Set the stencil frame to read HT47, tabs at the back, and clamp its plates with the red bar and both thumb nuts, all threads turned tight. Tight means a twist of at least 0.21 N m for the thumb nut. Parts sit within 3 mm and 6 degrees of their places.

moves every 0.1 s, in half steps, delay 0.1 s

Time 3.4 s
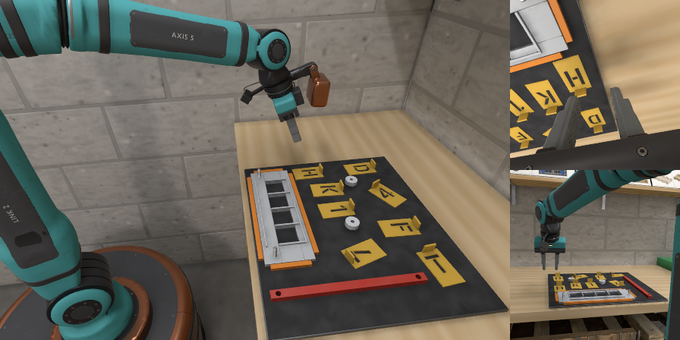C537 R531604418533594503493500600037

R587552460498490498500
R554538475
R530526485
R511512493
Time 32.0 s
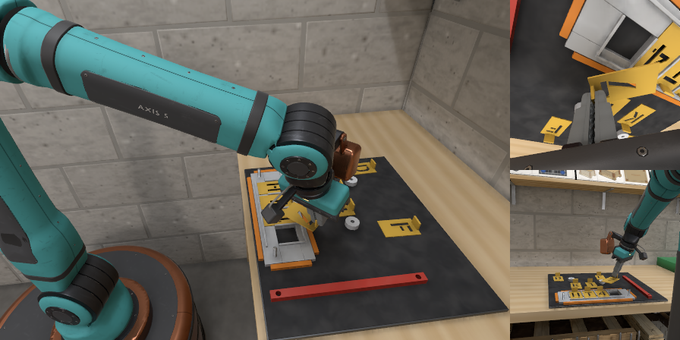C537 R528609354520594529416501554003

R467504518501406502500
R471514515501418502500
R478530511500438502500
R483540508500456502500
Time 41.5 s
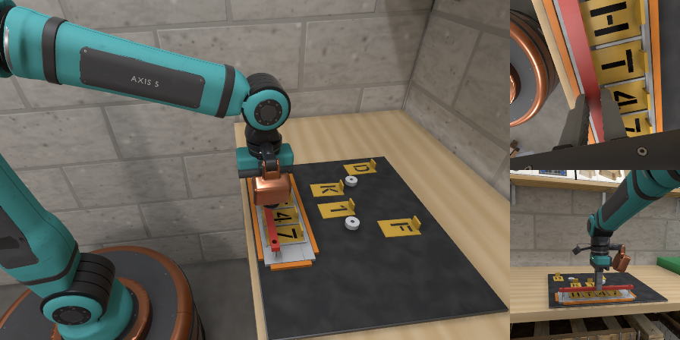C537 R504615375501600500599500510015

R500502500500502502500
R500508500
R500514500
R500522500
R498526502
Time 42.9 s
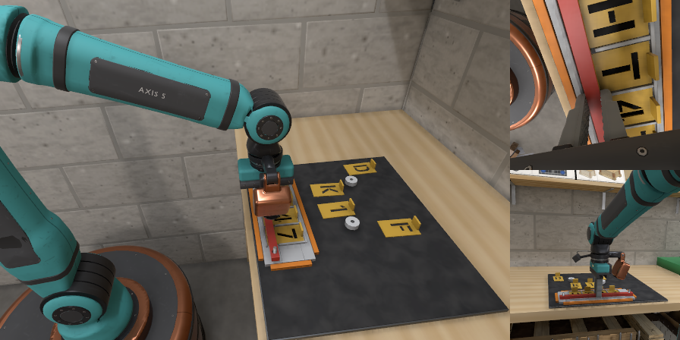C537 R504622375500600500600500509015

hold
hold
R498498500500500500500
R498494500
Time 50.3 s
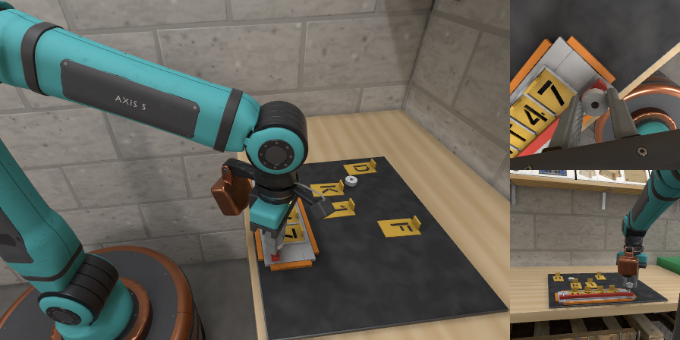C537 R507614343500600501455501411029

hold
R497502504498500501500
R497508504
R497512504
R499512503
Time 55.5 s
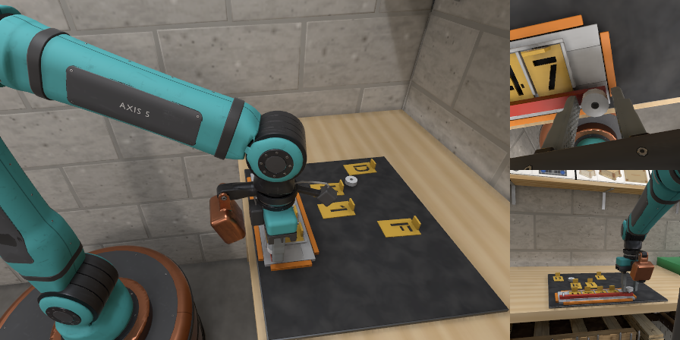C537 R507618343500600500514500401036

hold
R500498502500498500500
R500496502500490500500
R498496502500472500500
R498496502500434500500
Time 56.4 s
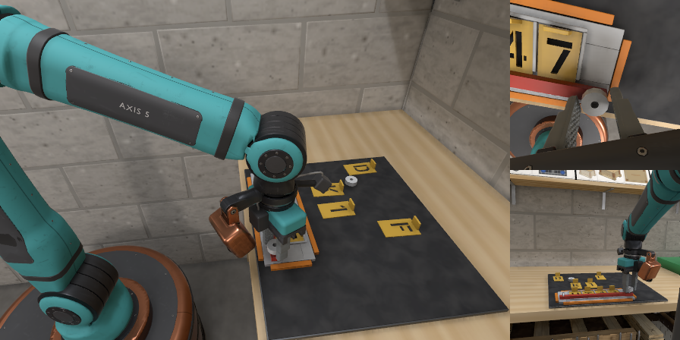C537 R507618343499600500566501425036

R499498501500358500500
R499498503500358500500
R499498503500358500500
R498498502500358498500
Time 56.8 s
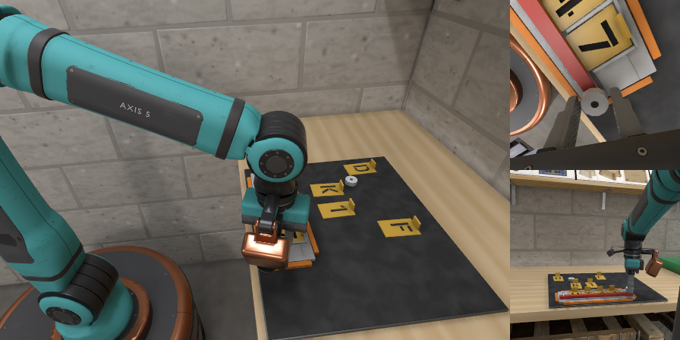C537 R507618343499600500599501487036

R498498502500356498500
R498498501501356498500
R499498502500356500500
R499498502500358500500
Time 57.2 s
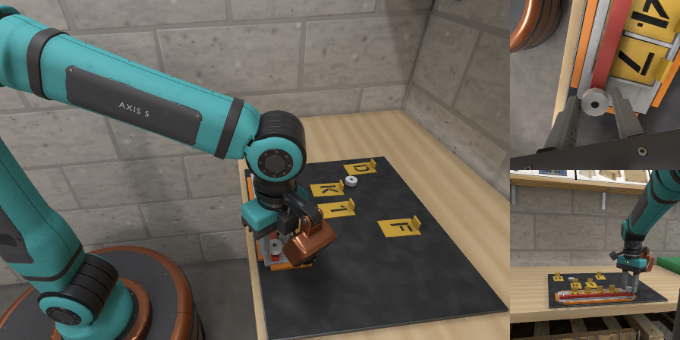C537 R507618343500600500570500571036

R500498503500358500500
R499498503500358500500
R499498502500358500500
R498500502502358500500
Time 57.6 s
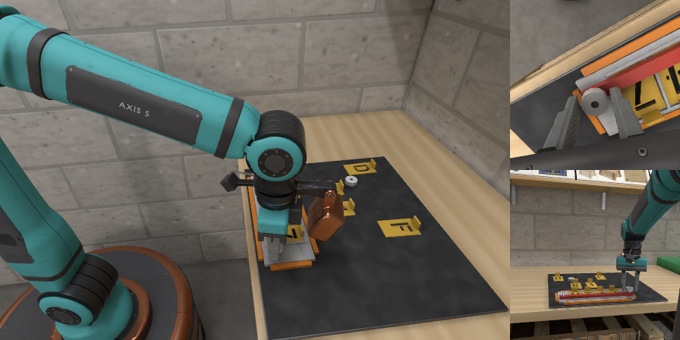C537 R507618343500600499497501600036

R498500502502358500500
R497500501502358501500
R499498502500358500500
R499498501500358500500
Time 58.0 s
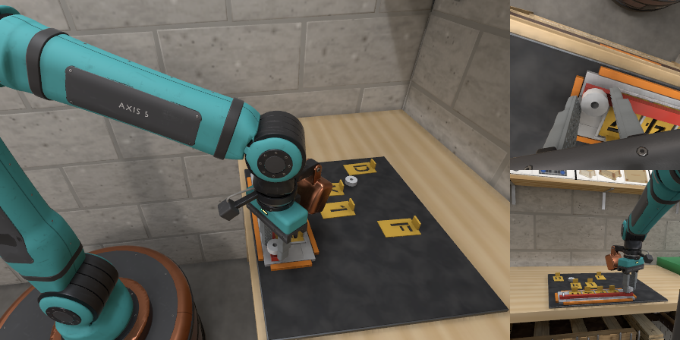C537 R507618343500600500425500566036

R500498503500356500500
R499498503500356500500
R498498502500360500500
R498498502500390500500
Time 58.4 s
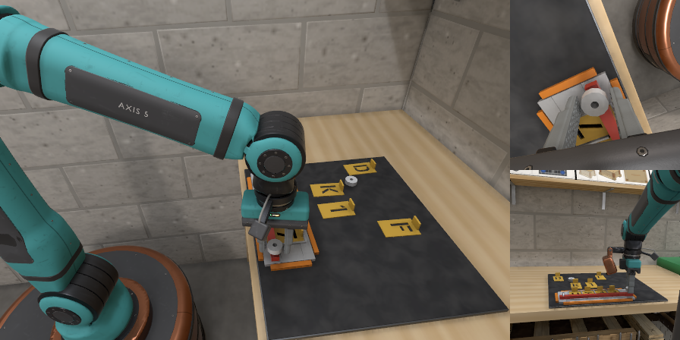C537 R507618343500600500400500491036

R500498502500426502500
R499498502499464502500
R499498502499484502464
R499498502500496500500
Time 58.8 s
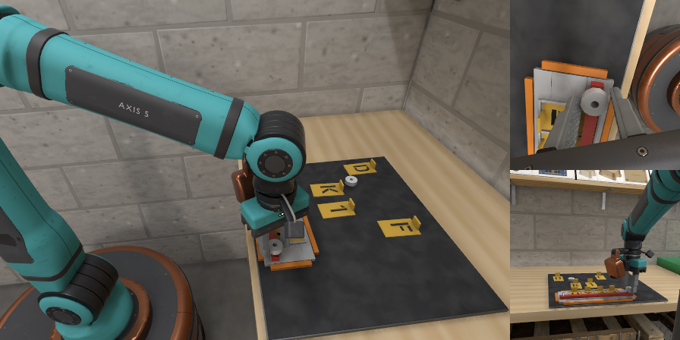C537 R507618343499600500413499450036

hold
hold
hold
R499498502500510500500
R499498502500522500500
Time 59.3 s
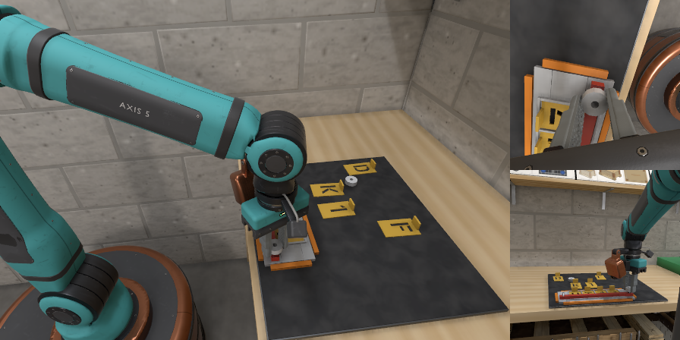C537 R507618343499600500414499450027

R499500502500558500500
R499500502498596499500
R499500502498626499500
R499500502498638499500
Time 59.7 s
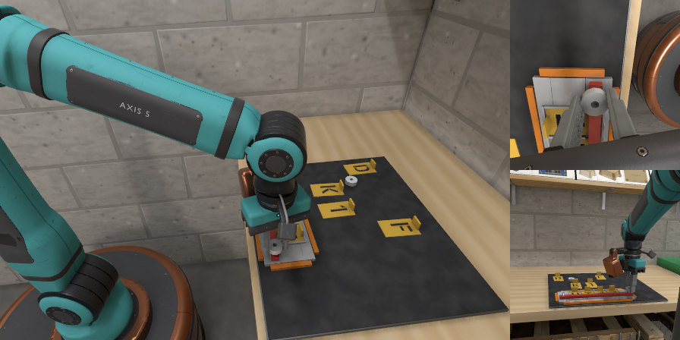C537 R507618343499600500401499483027

R498500502498642500500
R498500500498642500500
R498500501498644501500
R498500501498642501500
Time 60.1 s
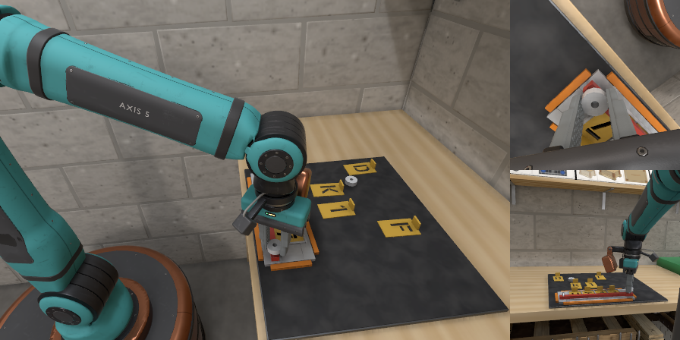C537 R507618343500600501419499559027

R499500501497642500500
R499500502497642500500
R497500501497644501500
R498500502498644502500
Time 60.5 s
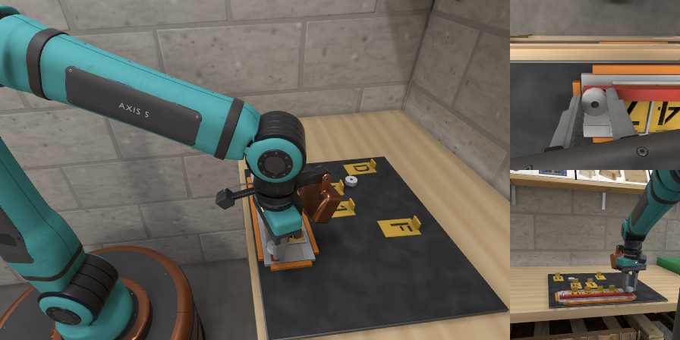C537 R507618343500600500488500599027

R498500502498644500500
R498500502498642500500
R498500501498642501500
R498500501498642501500
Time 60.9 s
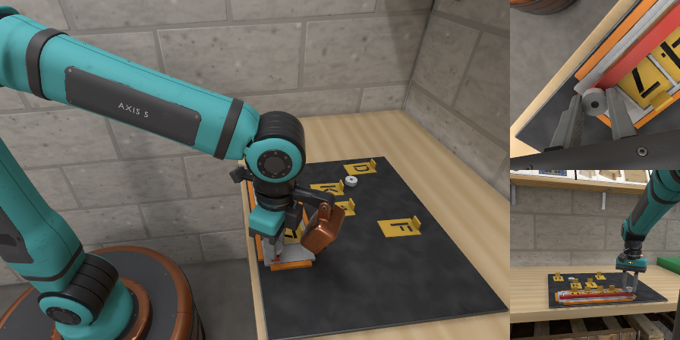C537 R507618343500600500564500577027

R499500501499642501500
R499500502499642502500
R499500502499642502500
R498500502500644502500
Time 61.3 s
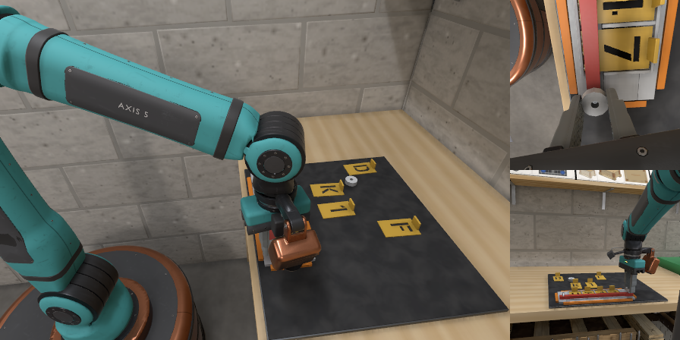C537 R507618343500600500600500506027

R498500502500644502500
R499500502500644502500
R499500503500642500500
R500500503500642500500
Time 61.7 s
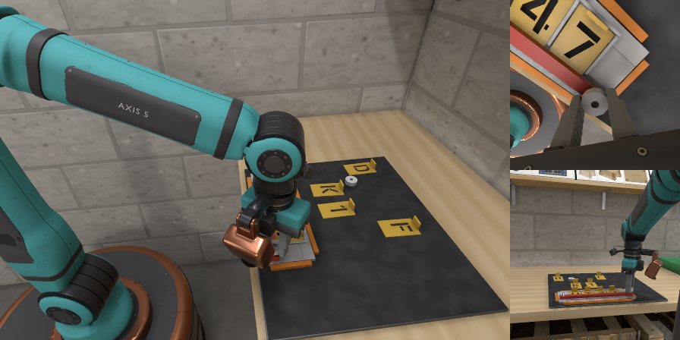C537 R507618343500600500573500431027

R499500502500616500500
R499500502500582500500
R499500502500544500500
hold
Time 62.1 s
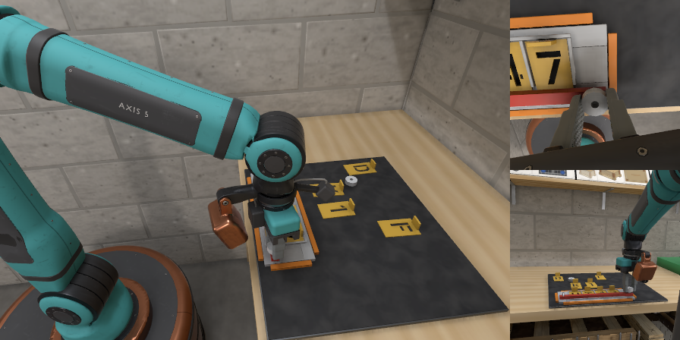C537 R507618343500600500519500402027

hold
hold
hold
R500500502500500500510
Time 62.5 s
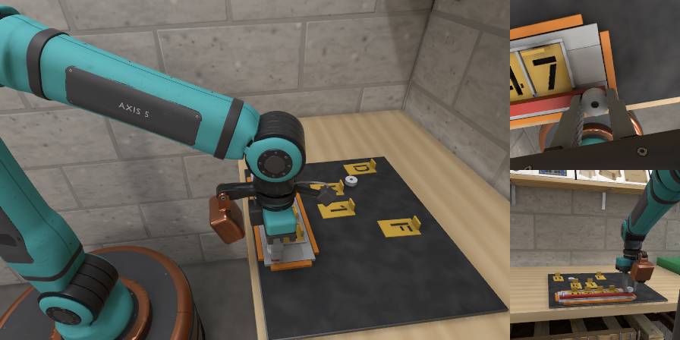C537 R507618343500600500513500401027

R500500502500500500509
hold
hold
R498498502500490500500
R498498502500462500500
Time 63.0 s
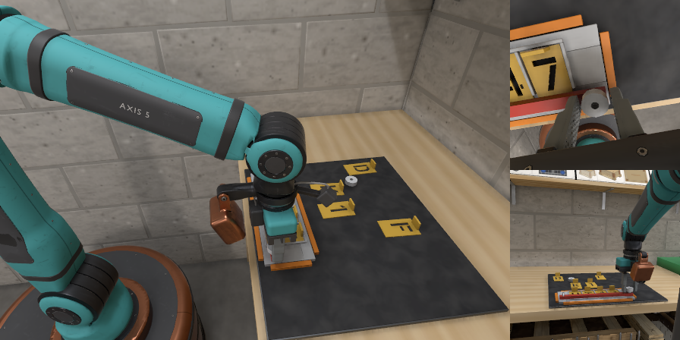C537 R507618343500600500513500401036

R498498502500430500500
R500496502500396500500
R499498502500374500500
R499498502500362500500
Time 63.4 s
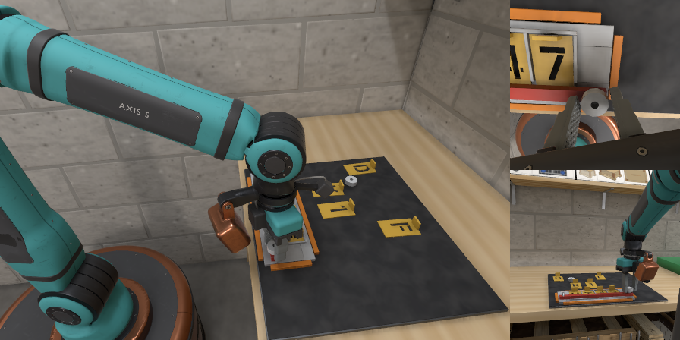C537 R507618343500600500552500414036

R499498502500358500500
R499498501500358500500
R499498503500358500500
R499498503500358500500
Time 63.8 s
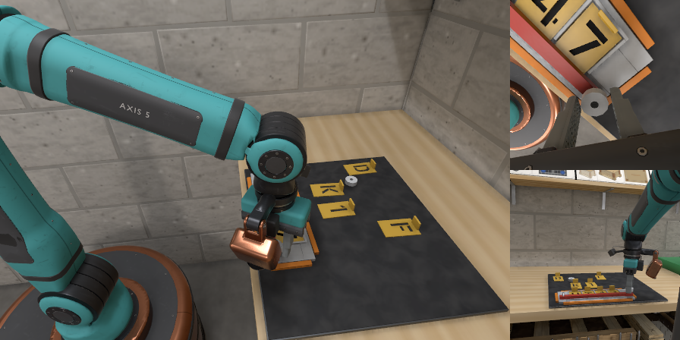C537 R507618343499600500598501478036

R498498502500356500500
R498498502500356500500
R498498501501356498500
R499498502501358498500
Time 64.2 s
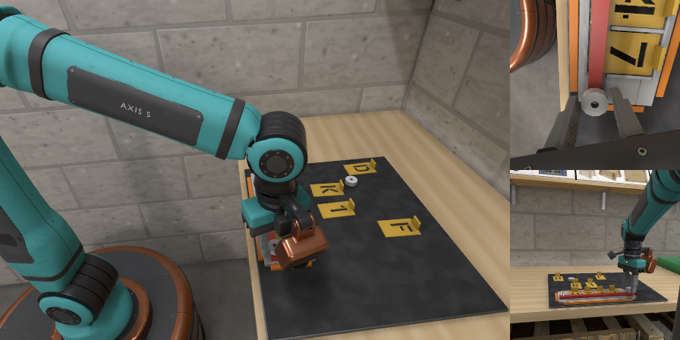C537 R507618343499600500588501547036

R499498502501358498500
R498498501500358500500
R499500503500358500500
R499498502500358500500
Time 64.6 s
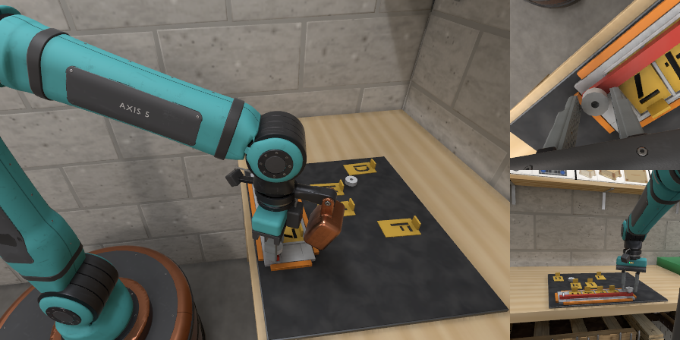C537 R507618343500600500516500599036

R498498502500358500500
R498498502502358500500
R499498502502358501500
R499500502502358501500
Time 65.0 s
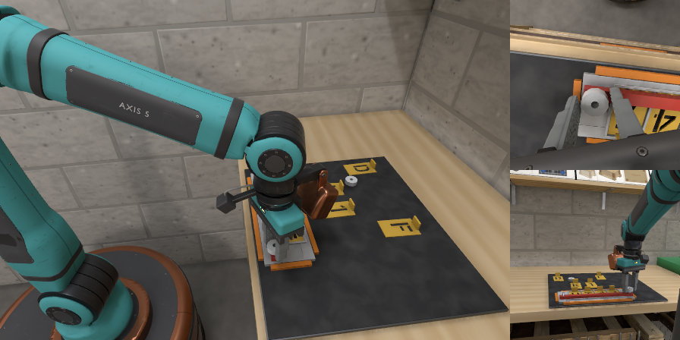C537 R507618343500600500448500585036

R499498501500356500500
R498498501500356500500
R499498503500356500500
R498498502500358500500
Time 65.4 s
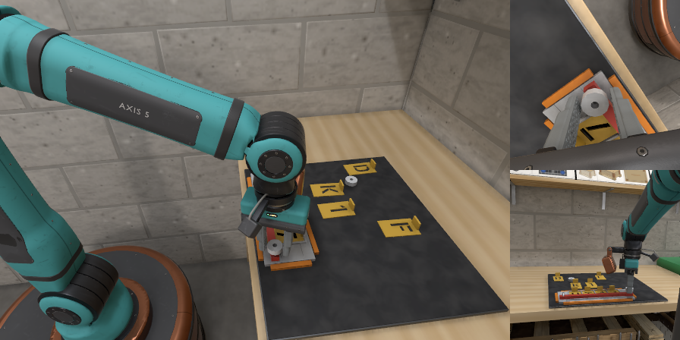C537 R507618343500600500400500510036

R500500502500360500500
R500498502500372500500
R499498502500390500500
R499498502500428500500
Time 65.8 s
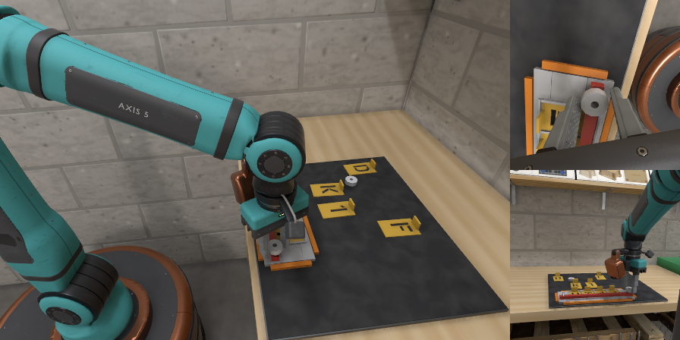C537 R507618343500600500422500437036

R499498501500462500464
hold
hold
hold
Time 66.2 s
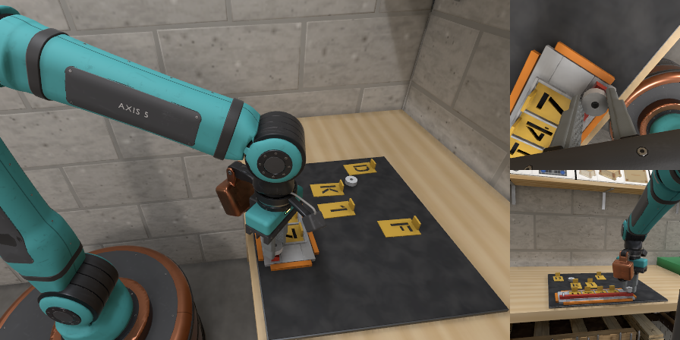C537 R507618343500600500440500420027

R498500501498506501500
R498500501498532501500
R498500501500564500500
R498500501500600500500
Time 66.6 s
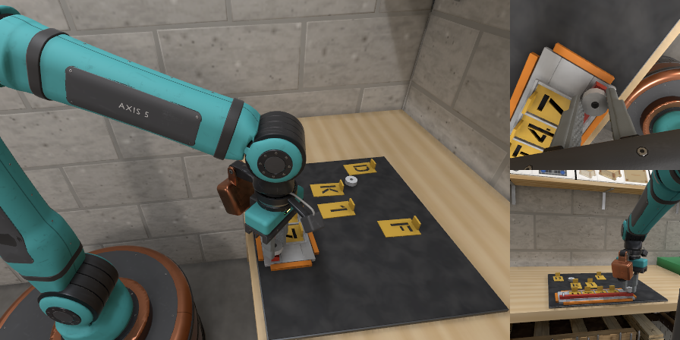C537 R507618343500600500429500430027

R499500501499622501500
R499500502499636502500
R499500502500642500500
R499500502500642500500
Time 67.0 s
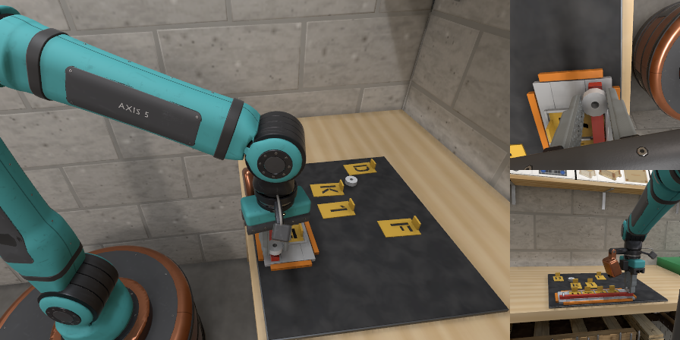C537 R507618343500600500400500495027

R498500502500642500500
R498500502500642500500
R499500503500644500500
R499500503500644500500
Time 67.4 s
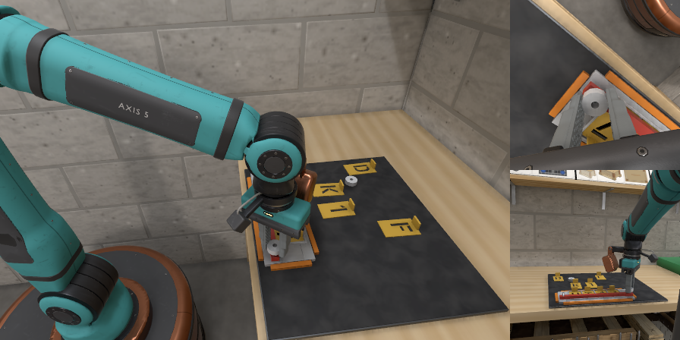C537 R507618343500600500428500569027

R499500501500642500500
R499500502500642500500
R499500502500642500500
R500500502500644500500
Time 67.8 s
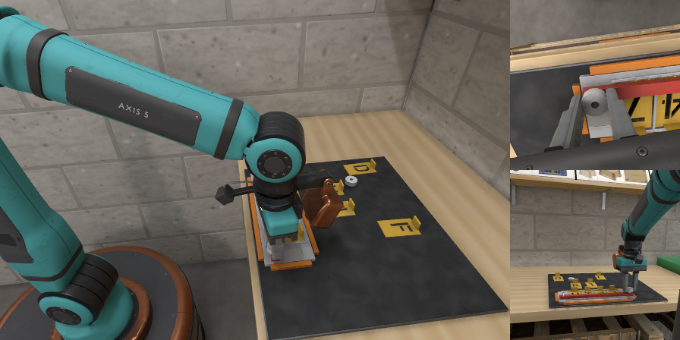C537 R507618343500600500501500600027

R500500502500644500500
R498500502500642500500
R499500503500642500500
R498502501500642500500
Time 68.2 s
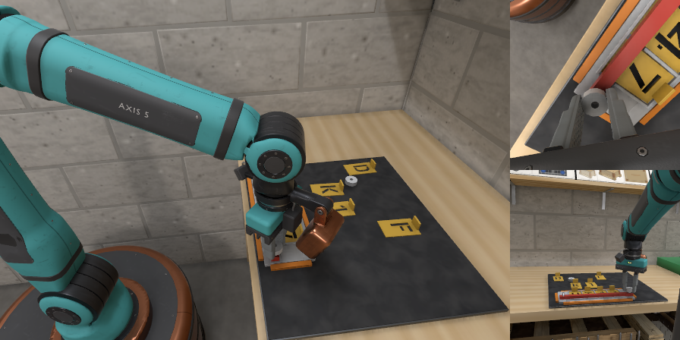C537 R507618343500600500573500568027

R499502501500644500500
R499502502500644500500
R499502502500642500500
R500500502500642500500
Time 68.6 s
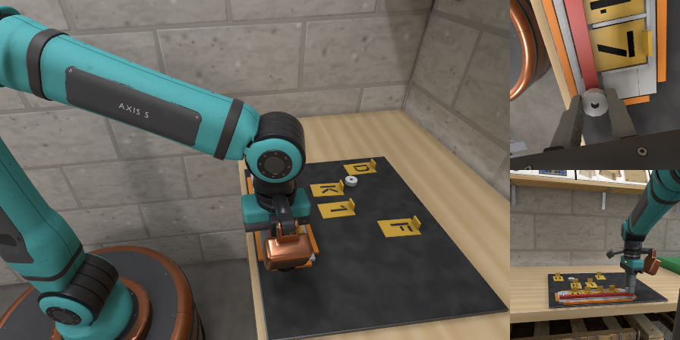C537 R507618343500600500600500503027

R498500502500642500500
R498500501500642500500
R498500501500642500500
R498500501500632500500
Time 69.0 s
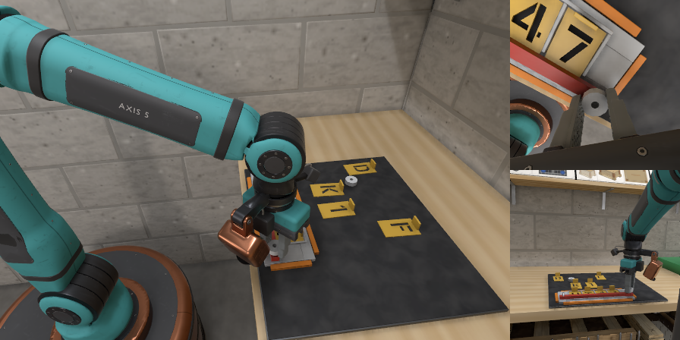C537 R507618343500600500564500423027

R499500502499616502500
R499500502499580502500
R499500502500544500500
hold
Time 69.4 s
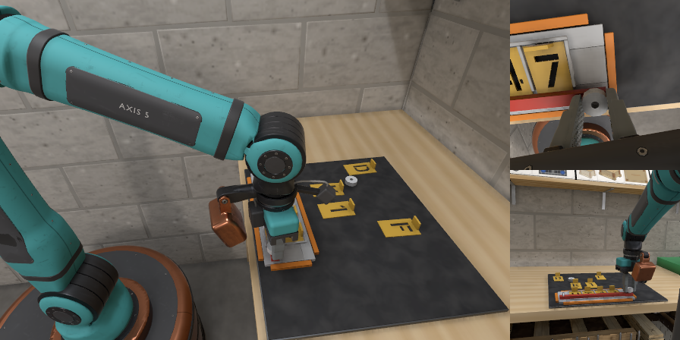C537 R507618343500600500515500401027

hold
hold
R498500502500500500510
R498500502500500500509
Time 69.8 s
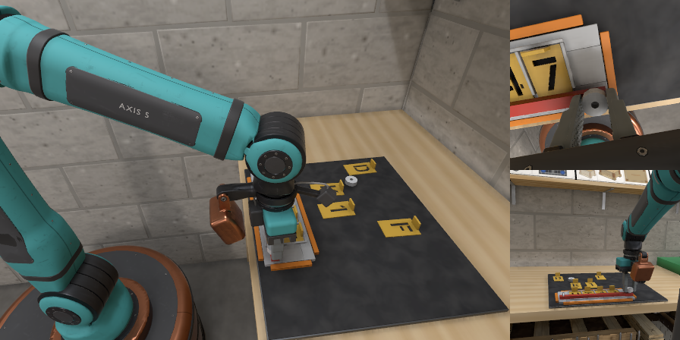C537 R507618343500600500514500401037

R498500502500498500500
R498498502500474500500
R500498502500444500500
R500498502500406500500
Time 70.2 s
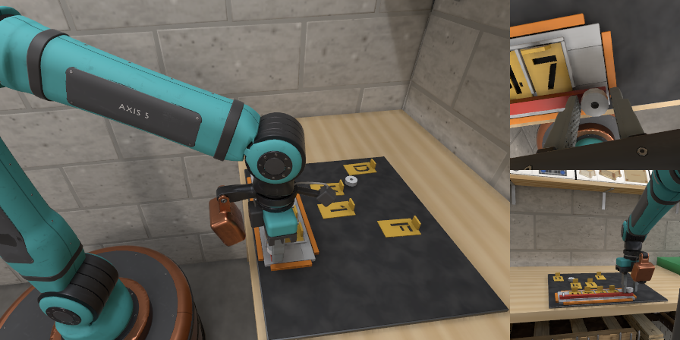C537 R507618343500600500520500402036

R500498502500380500500
R499498502500366500500
R499498502500360500500
R499498501500358500500
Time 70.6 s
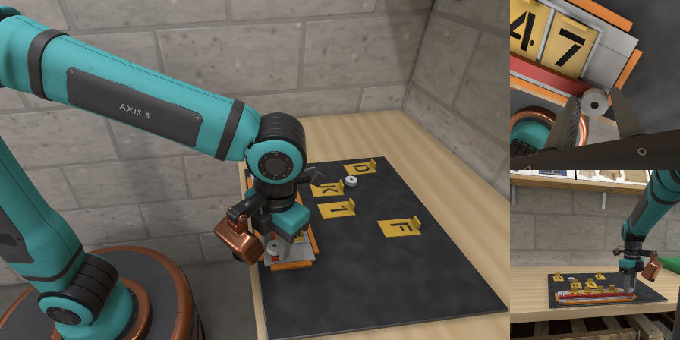C537 R507618343500600500582501443036

R498498501500356500500
R499498503500358500500
R498498502500358498500
R498498502500358498500
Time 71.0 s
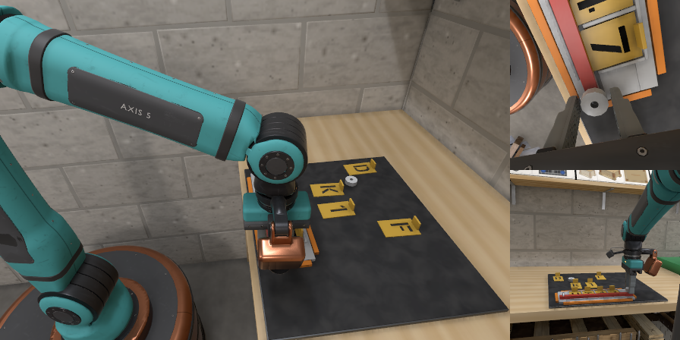C537 R507618343499600500598501521036

R498498502500356498500
R499498502500358500500
R499498502500358500500
R499498501500358500500
